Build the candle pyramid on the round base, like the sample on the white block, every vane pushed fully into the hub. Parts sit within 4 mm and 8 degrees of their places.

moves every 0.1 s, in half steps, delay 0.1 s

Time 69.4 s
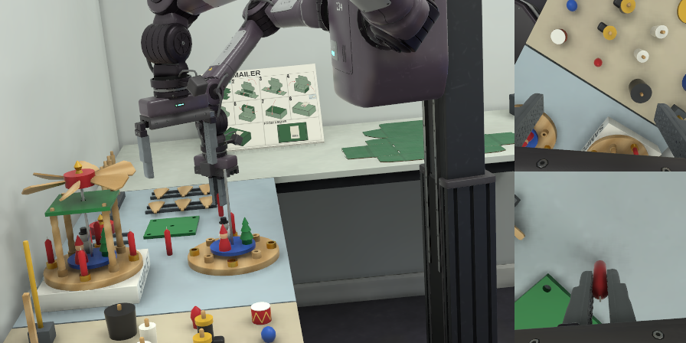C515 R463647730500600500581500441013e502533776 L460583576500600500414500449110e528496548

R543466417500502500500
R548472410
R548476408500502500500e454500460
R546478408e447500449
R546480408500504500500
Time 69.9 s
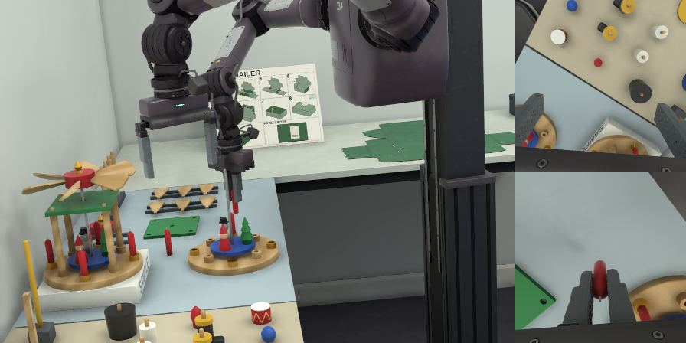C515 R475639706499600500580501440013e492533768 L460583575500600500414500449110e528496548

R548484408500506500500
R549492406500508500500
R546500403500508500500e445520411
R544506403500506500500e450522400
R543508407498506499500e463524400
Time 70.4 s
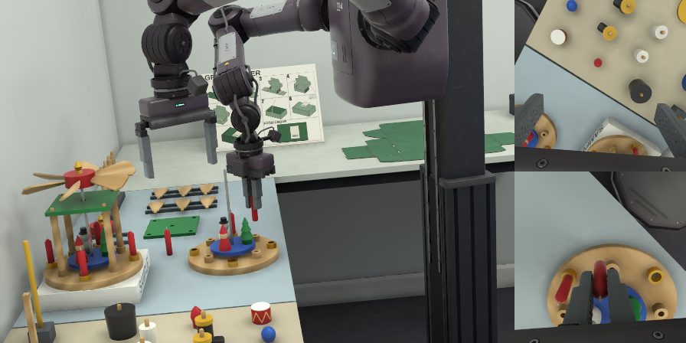C515 R488638679499600500576501435013e477538745 L460583575500600500414500449110e528496548

R538508420498508499500
R530510438500508500500
R517516466
R507520492
R501514503
